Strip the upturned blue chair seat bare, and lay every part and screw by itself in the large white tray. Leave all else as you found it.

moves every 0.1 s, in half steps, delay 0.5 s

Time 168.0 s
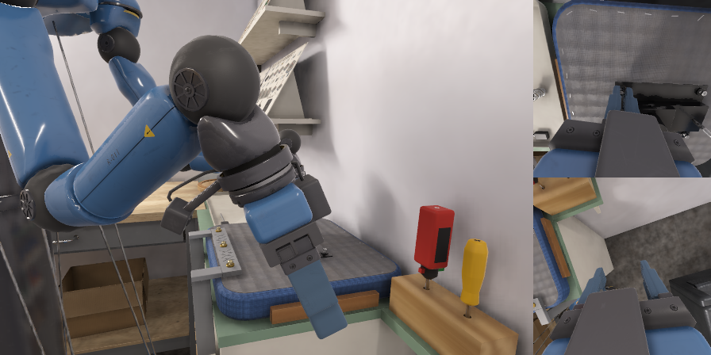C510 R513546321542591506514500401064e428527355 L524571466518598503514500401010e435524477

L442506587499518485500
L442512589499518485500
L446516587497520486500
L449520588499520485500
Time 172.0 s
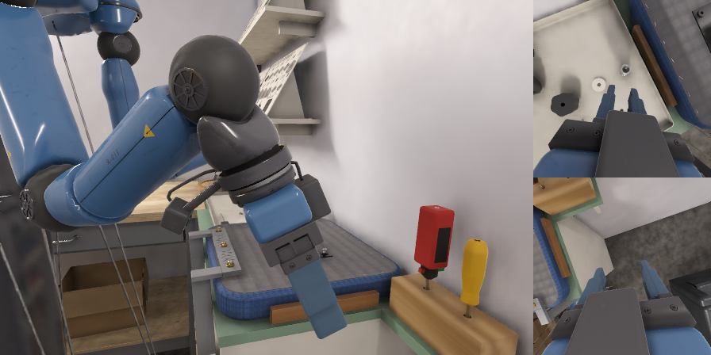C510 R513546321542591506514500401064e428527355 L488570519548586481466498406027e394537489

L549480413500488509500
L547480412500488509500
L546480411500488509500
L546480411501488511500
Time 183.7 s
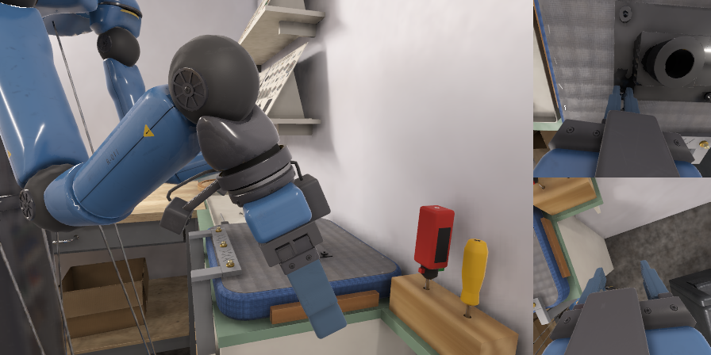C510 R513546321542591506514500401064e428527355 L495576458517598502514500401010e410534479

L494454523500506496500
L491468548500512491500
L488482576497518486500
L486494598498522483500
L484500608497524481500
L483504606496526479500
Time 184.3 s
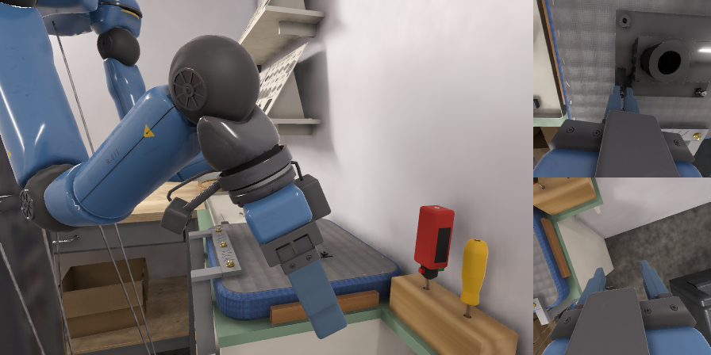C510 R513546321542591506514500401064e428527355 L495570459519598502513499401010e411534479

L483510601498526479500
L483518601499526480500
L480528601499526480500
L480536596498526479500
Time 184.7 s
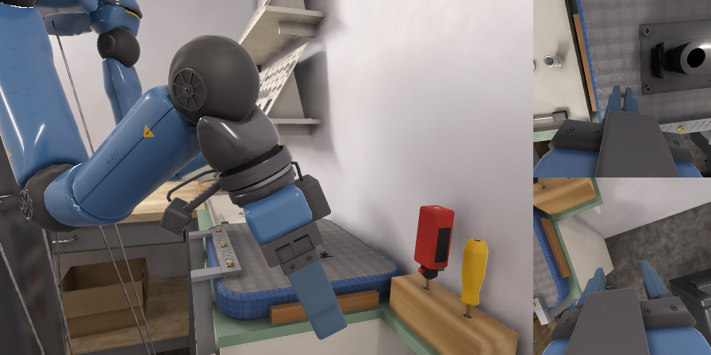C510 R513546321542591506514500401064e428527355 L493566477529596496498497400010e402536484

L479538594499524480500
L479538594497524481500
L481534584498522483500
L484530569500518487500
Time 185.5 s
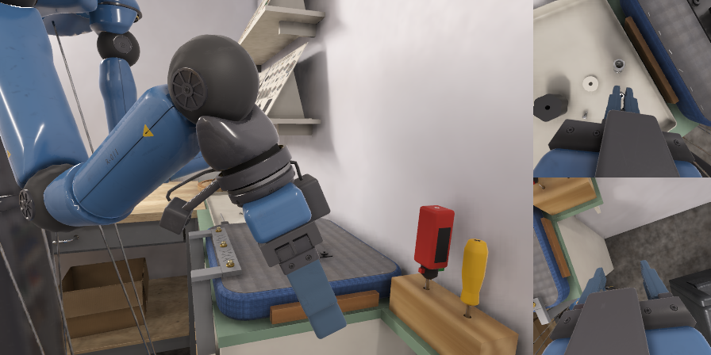C510 R513546321542591506514500401064e428527355 L484578521552582474458498409010e391537486

L498518501
L500506500500500500516
L500500500
hold
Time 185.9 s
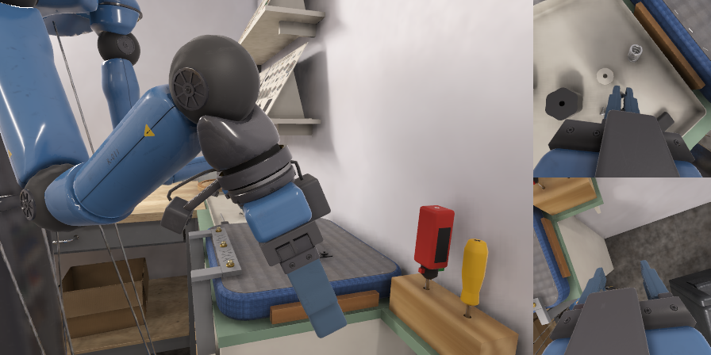C510 R513546321542591506514500401064e428527355 L482585529554578470451500413010e394537490

hold
hold
hold
hold
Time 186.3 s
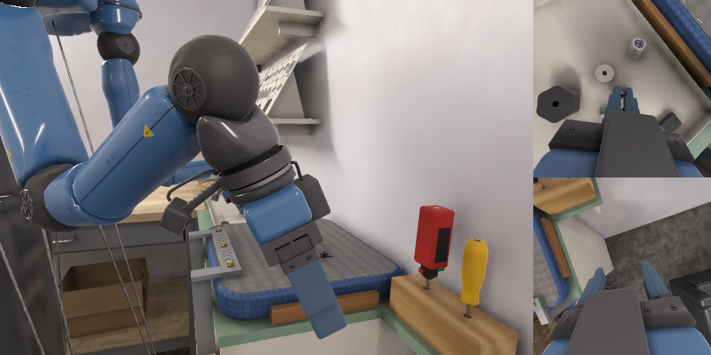C510 R513546321542591506514500401064e428527355 L482588529554578470451501413010e394537490

hold
L493476504
L487452505501498502503
L491444482500496504500
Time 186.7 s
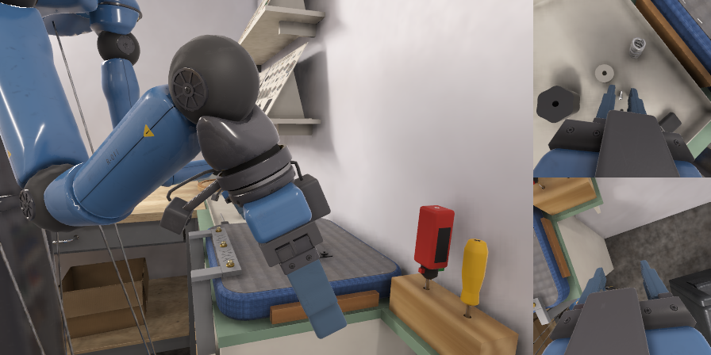C510 R513546321542591506514500401064e428527355 L482588529554578470451501413026e394537490

L499444455499492507500
L510454432502490508500
L521464415503488510500
L524470408501486511500
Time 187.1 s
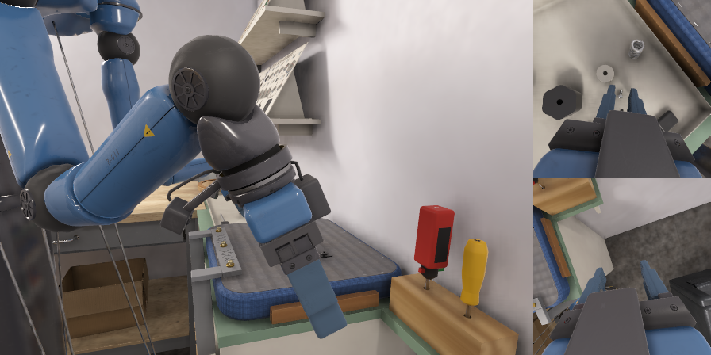C510 R513546321542591506514500401064e428527355 L481585530554579470451501413026e394537490

L523472407501484511500
L523472405501486511500
L521474406498486510500
L521480406499486512500
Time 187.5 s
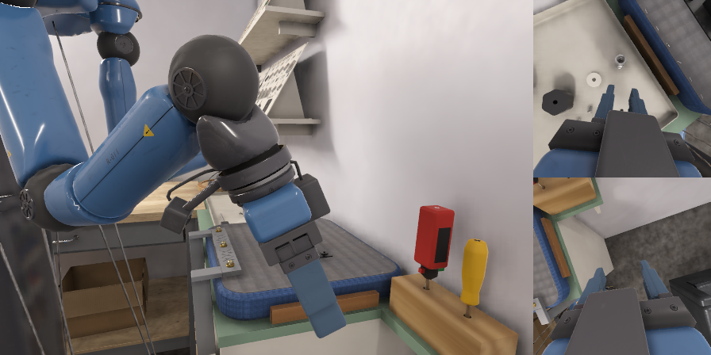C510 R513546321542591506514500401064e428527355 L482574518551582475457499410029e390537486

L520486404501486511500
L520492399501486511500
L518496400501486511500
L516500401501486511500
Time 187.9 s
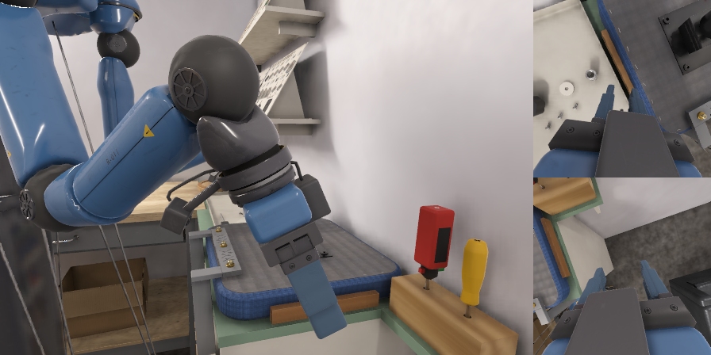C510 R513546321542591506514500401064e428527355 L487568500547586482467498406029e386537484

L516500401499486512500
L518500400499484512500
L516500401501486511500
L521500401502486512500
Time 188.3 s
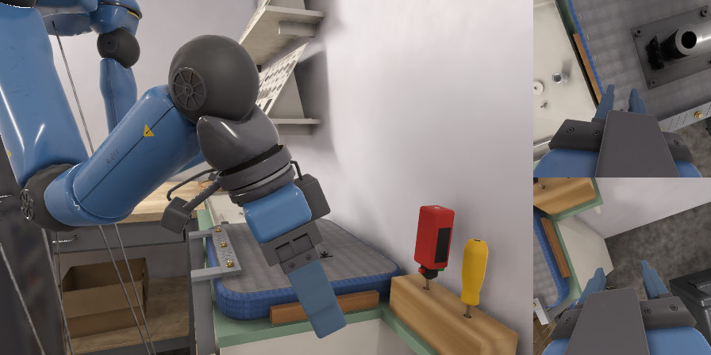C510 R513546321542591506514500401064e428527355 L491565476541591489480497402029e391537485

L526500403500486513500
L531500405501486511500
L535500407501486511500
L535500412501486511500
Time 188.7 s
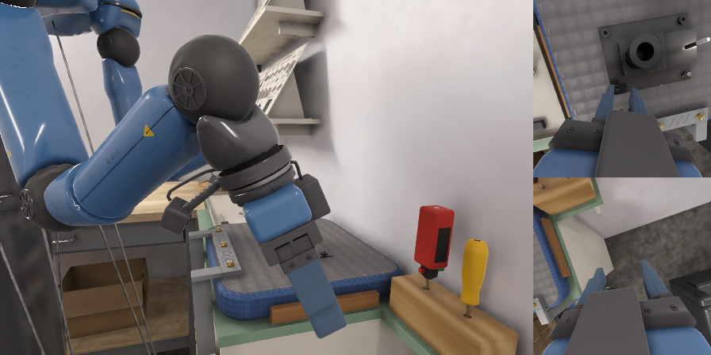C510 R513546321542591506514500401064e428527355 L495565453534594494492497400029e402536481

L531504421501486511500
L520518447500490509500
L509530477498494505500
L501522497499496503500
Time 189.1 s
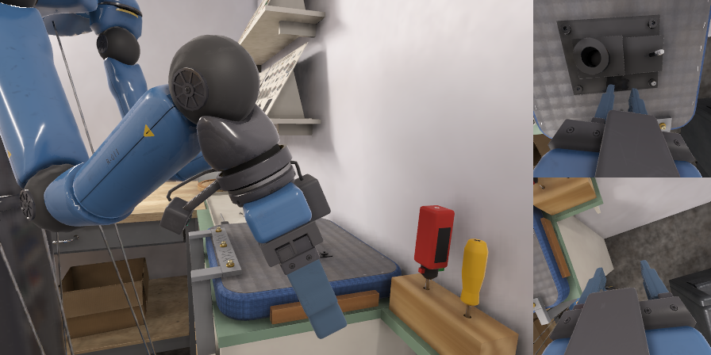C510 R513546321542591506514500401064e428527355 L501566432526597500504499400029e417532470

hold
hold
hold
L500512500
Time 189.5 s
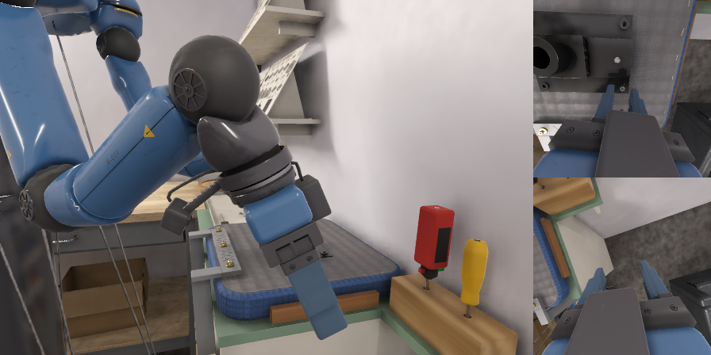C510 R513546321542591506514500401064e428527355 L507569417518598503513501401029e430523459

L499524498
L500526500
L500522500
L498514501
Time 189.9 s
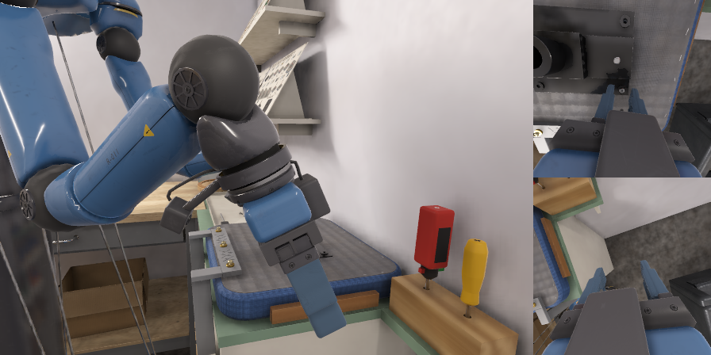C510 R513546321542591506514500401064e428527355 L507570417517598503514500401029e430523458

hold
hold
L500500500500500500471
hold
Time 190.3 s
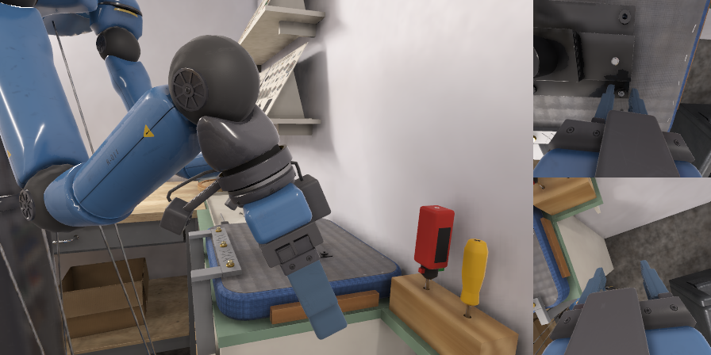C510 R513546321542591506514500401064e428527355 L507575417517598503514501401029e430523458

hold
hold
hold
hold
hold
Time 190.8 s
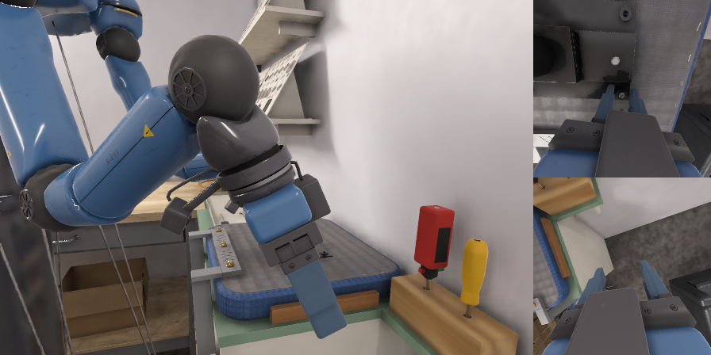C510 R513546321542591506514500401064e428527355 L507576417517598503514500401029e430523459

hold
L500474500
L499452503
L492452520498504496500
L482462543499508494500
L471472569500512491500
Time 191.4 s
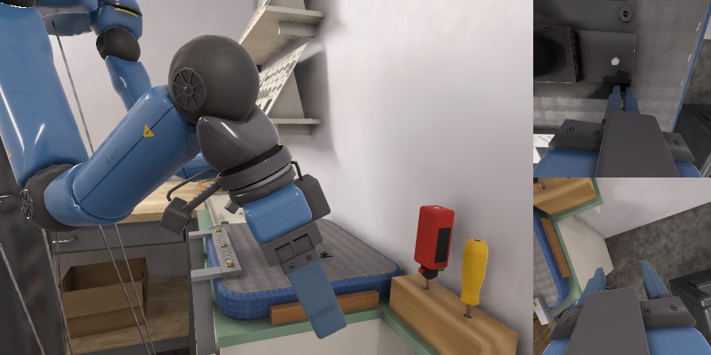C510 R513546321542591506514500401064e428527355 L507576417517598503514500401010e430523459

L463480589498516488500
L462486601498518488500
L467490601498518488500
L474496602498518488500
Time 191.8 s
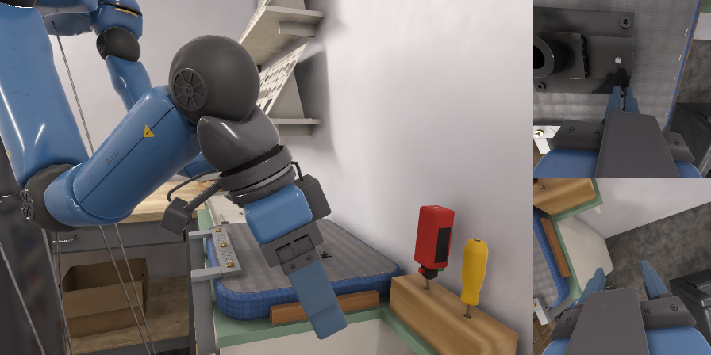C510 R513546321542591506514500401064e428527355 L506569419519598502513500401010e429524460

L480502605500516487500
L485506605499516485500
L488508606499518485500
L488508606500518487500
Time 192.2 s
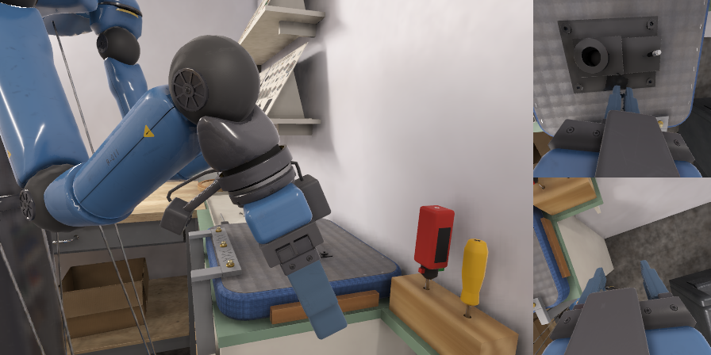C510 R513546321542591506514500401064e428527355 L499563437527596498501497400010e415532472

L487510604498516488500
L488514603497516486500
L487518601499518485500
L484526599500518487500
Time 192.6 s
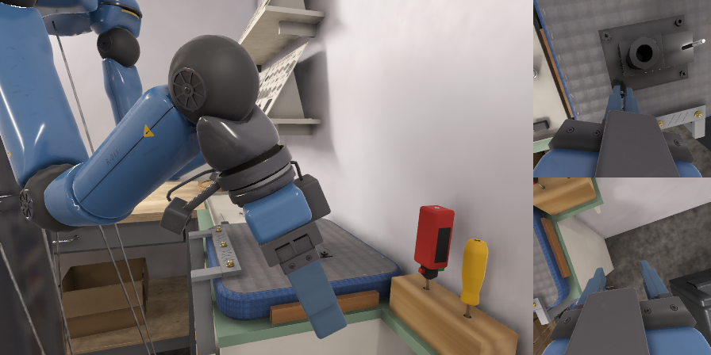C510 R513546321542591506514500401064e428527355 L495563460536593491487496401010e400536482

L482536595500516487500
L483544592500516487500
L484546590500518487500
L484542578499516489500
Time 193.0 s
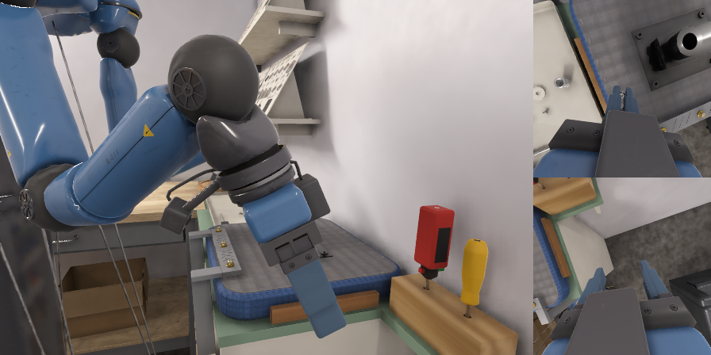C510 R513546321542591506514500401064e428527355 L492565480543589485475495403010e390537485

L487538561500512491500
L492536536500506496500
L498534517501502497500
L500532504
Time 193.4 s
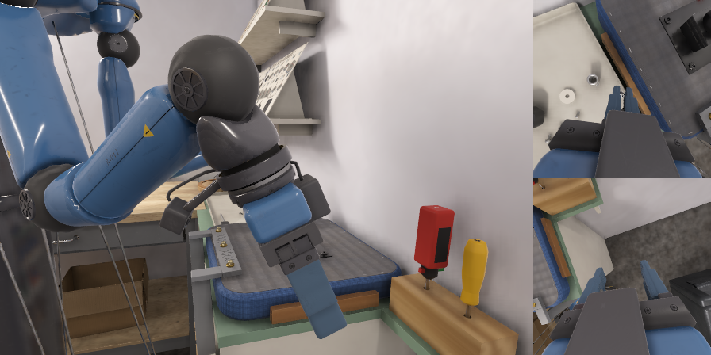C510 R513546321542591506514500401064e428527355 L488573505551583476460498408010e388537484

L500530500
L499518498
L500506500500500500517
hold
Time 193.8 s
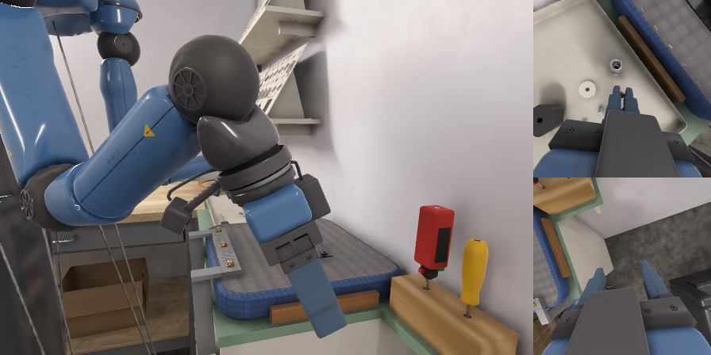C510 R513546321542591506514500401064e428527355 L486582518554579470452500412010e391537487

hold
hold
hold
hold
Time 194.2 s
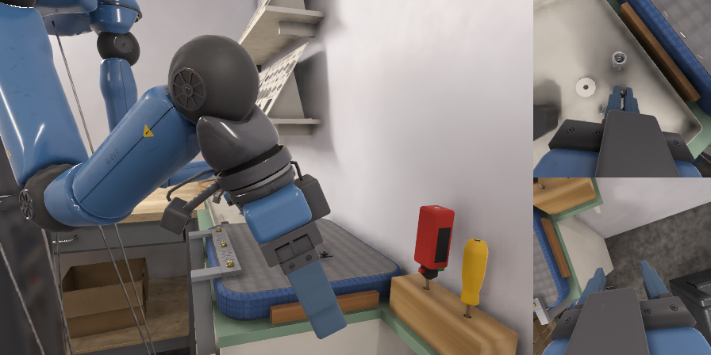C510 R513546321542591506514500401064e428527355 L486588519554578470451501413010e391537487

hold
hold
L498494501
L491474505
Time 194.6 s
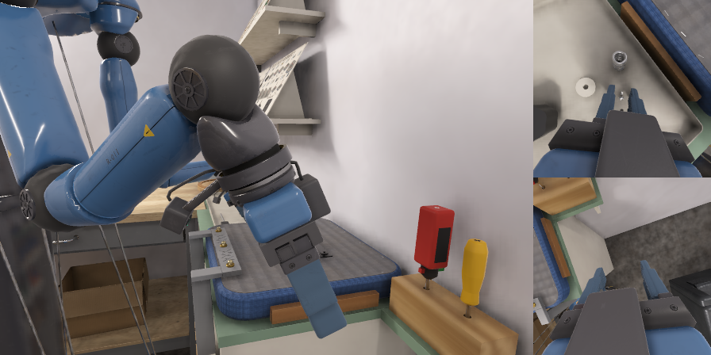C510 R513546321542591506514500401064e428527355 L486588519554578470451500413027e391537487

L484452504501500502500
L478440480501494506500
L476440449502488512500
L477450422504482516500
